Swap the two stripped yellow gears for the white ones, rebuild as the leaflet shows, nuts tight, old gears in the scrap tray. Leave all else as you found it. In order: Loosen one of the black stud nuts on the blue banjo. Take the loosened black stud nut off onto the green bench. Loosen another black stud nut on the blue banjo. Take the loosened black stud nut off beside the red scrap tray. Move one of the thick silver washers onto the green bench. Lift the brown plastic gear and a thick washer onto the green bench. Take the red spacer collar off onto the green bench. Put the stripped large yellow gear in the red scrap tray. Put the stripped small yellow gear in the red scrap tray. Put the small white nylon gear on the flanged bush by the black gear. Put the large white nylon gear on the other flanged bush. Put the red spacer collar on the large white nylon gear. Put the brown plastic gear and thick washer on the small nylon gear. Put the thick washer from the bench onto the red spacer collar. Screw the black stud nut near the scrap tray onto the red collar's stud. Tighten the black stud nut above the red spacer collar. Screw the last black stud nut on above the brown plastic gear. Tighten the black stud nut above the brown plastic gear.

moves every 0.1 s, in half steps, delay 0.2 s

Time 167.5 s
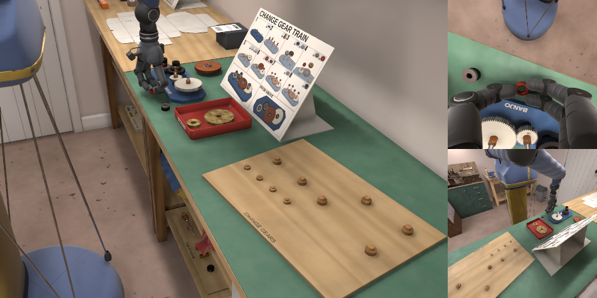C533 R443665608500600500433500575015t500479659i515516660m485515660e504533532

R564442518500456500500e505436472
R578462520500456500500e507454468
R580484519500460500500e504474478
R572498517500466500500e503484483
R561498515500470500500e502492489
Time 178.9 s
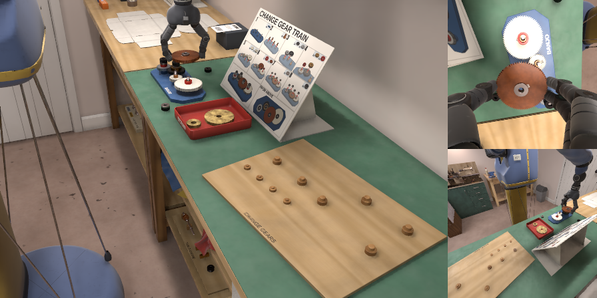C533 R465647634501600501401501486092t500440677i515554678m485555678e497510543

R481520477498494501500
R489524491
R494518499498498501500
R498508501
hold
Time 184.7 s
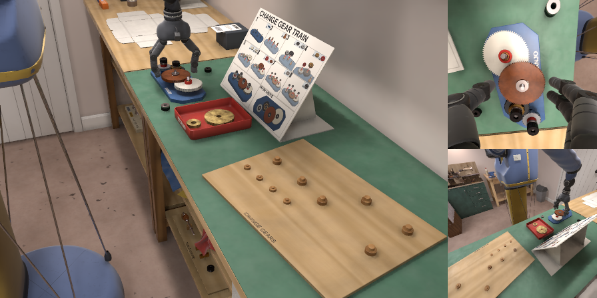C533 R460654627500600500402500480106t500435677i515563678m485563678e499514541

R497470468499496498500
R492480441499494498500e514480455
R487492418498492501500e520486439
R488498398498490501500e522486425
R488500388500490500500e522492418
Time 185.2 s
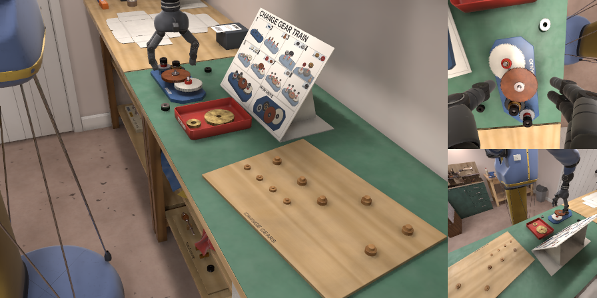C533 R459647617501600500403501477106t500435677i515564678m485563678e502508531

R488506398500490500500e521500420
R488518412498490501500e518510433
R492536437498492501500e512526459
R493546463498494501500
R494546482
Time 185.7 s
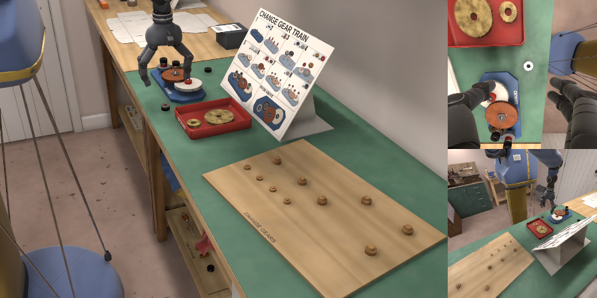C533 R456650589500600501406501467106t500435677i515564678m485563678e506509513

R495540494497496500500
R496528498
R498514501
R498504501
hold
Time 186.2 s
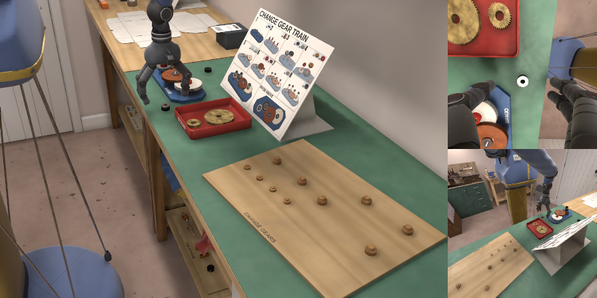C533 R455661585500600499407500464106t500435677i515564678m485563678e507517513

hold
R500510503502500499500t500509500i500491500m500491500
R501522502t500512500i500488500m500487500
R500524500t500511500i500488500m500487500
R498520501t500506500i500488500m500488500
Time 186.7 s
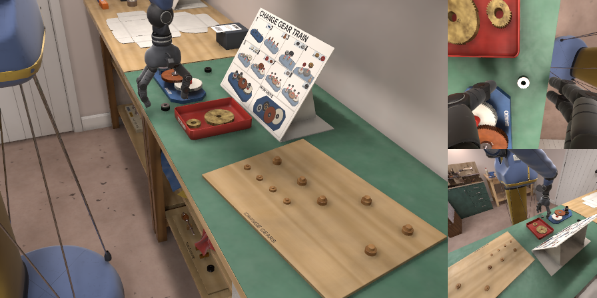C533 R456664585500600500407500464092t500442677i515556678m485556678e508519513

R497516502500500500500t500504500i500488500m500488500
R497510502t500504500i500488500m500488500
R498504501t500511500i500488500m500488500
Rt500512500i500488500m500488500
Rt500512500i500489500m500490500
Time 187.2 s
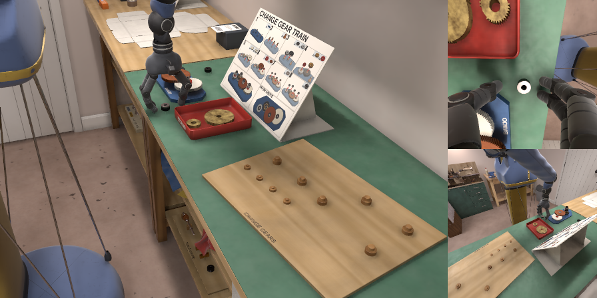C533 R456668585500600500407500464064t500452677i515539678m485538678e508523513

Rt500512500i500495500m500495500
Rt500501500i500499500m500499500
Rt500504499i500496499m500496499
Rt500505500i500496500m500496500
Rt500512500i500489500m500489500
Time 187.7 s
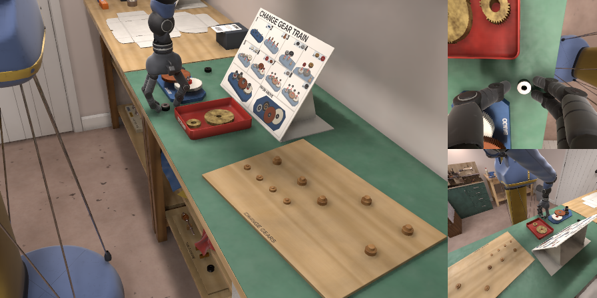C533 R456668585500600500407500464042t500465676i515529678m485529678e508523513

Rt500511500i500489500m500489500
Rt500512500i500489500m500490500
Rt500505500i500495500m500495500
Rt500501499i500499499m500500499
Rt500504498i500497498m500497498
